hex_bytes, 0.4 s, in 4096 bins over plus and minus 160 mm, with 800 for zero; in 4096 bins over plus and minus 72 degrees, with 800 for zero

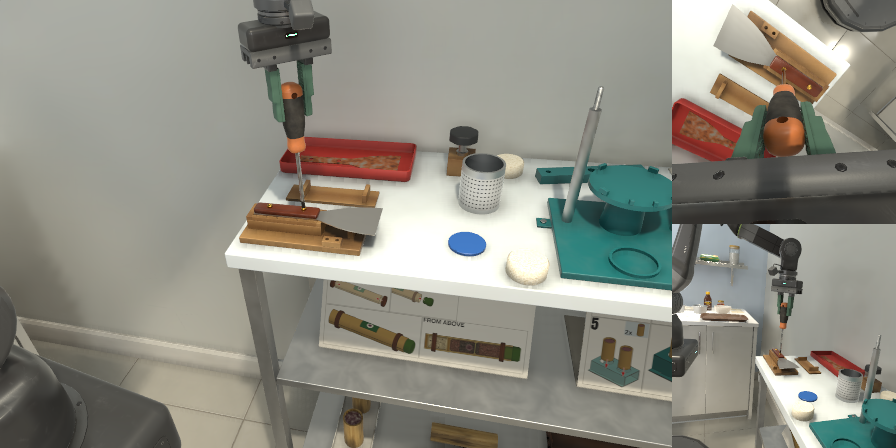R -75 275 675, 0 100 0, -90 0 -43, 31. Base. Camera 492, -3 58 82, 100 5 0

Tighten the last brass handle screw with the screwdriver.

80D7E98018017FEC2ECE1800800800
